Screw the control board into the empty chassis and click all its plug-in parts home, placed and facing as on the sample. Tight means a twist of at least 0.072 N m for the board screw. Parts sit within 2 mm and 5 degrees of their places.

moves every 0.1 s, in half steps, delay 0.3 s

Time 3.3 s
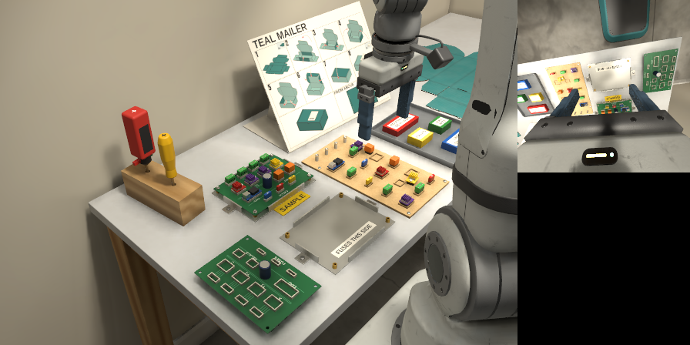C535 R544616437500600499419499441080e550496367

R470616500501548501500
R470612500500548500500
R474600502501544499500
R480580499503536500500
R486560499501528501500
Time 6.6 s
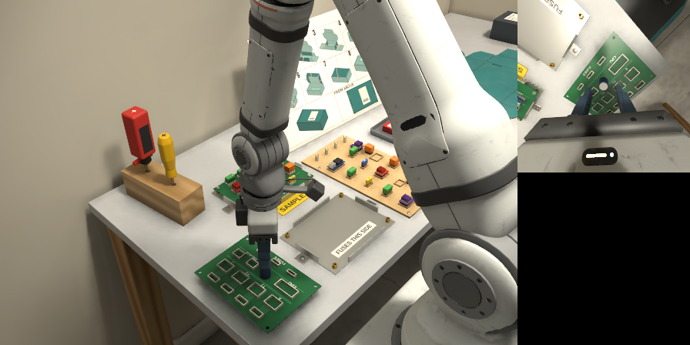C535 R492660409500600500501500400044e511514388

hold
hold
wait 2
R500522503
R500544503
R500546503
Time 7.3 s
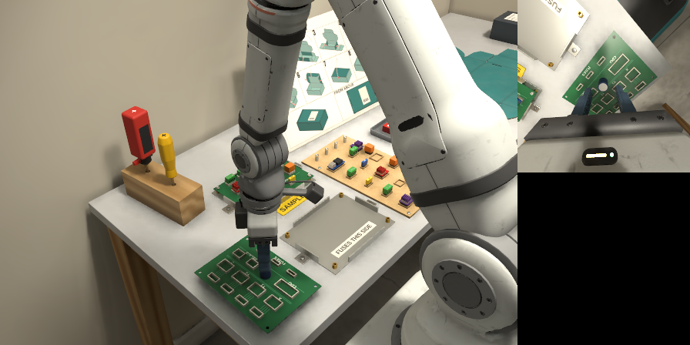C535 R492661409500600500501500400044e510514388

R500532500
R501516499
R500506500
hold
R500500500500500500460
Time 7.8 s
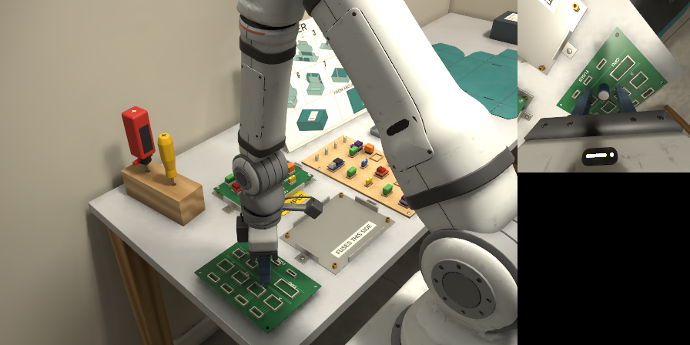C535 R492670409500600500501500400044e505521394

R500498500500500500460
R500498500500500500460
R500500500500500500461
hold
hold
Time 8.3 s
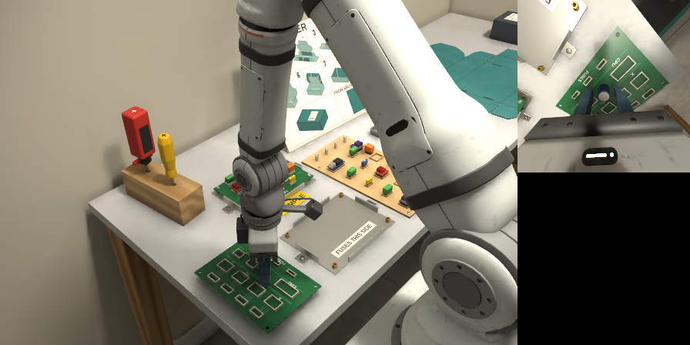C535 R492670410500600500501500400025e505521394

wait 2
R500492500
R500482500
R503468500500504500500
R507460505500508500500
R515464510500522500500
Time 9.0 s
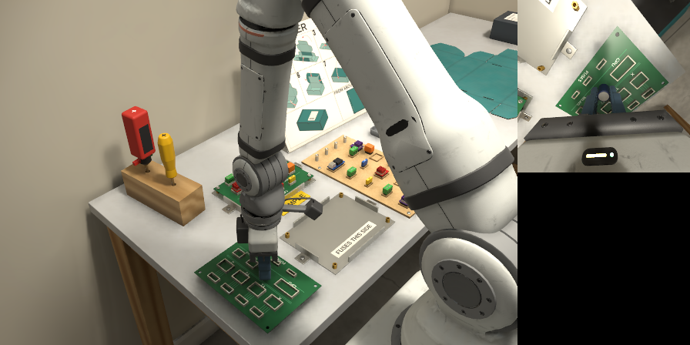C535 R492668409500600500501500400021e506520393

R523476519500536500500
R536490527500548500500
R545498534500558500500
R556500543500562500500
R566498551500562500500
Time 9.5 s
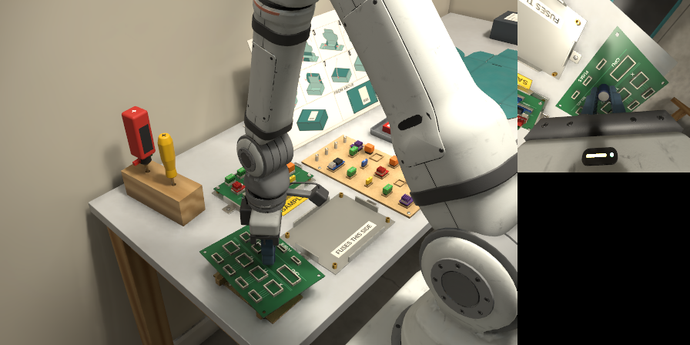C535 R497661413500600500476500403021e514514391

R570498552500564500500
R572498554500564500500
R570500555500562500500
R569500554500562500500
R562500546500562500500
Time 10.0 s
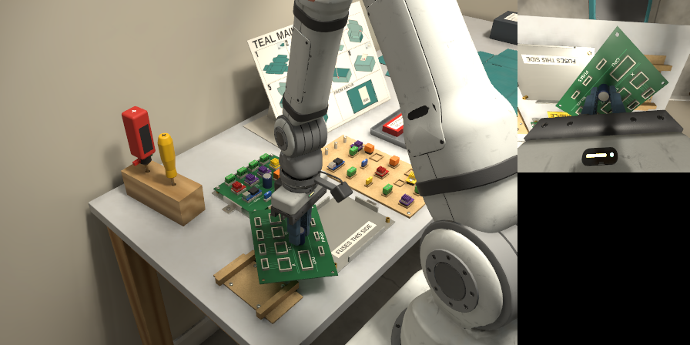C535 R514661426500600499426500433021e526515399

R552498539501560499500
R540502531501554499500
R530508524500546500500
R519522515500532500500
R511532509500516500500
